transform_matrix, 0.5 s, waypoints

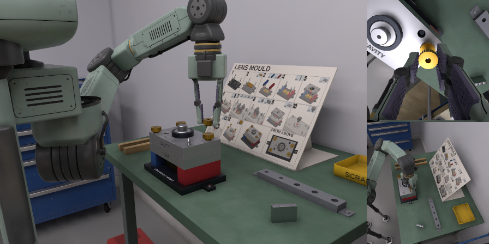R 540 -49 1019, -1 0 -100, 64 -77 -1, 26. Base. Camera 76 -605 1188, 56 79 -24, 81 -58 -4
matrix: 0.767 0.641 -0.014 0.540 0.642 -0.767 -0.004 -0.049 -0.013 -0.006 -1.000 1.019; gripper: 0.026
base: 0.000 0.000 0.000

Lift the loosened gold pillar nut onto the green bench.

matrix: 0.932 -0.363 -0.007 0.625 -0.363 -0.932 0.003 -0.054 -0.007 -0.001 -1.000 0.998; gripper: 0.021
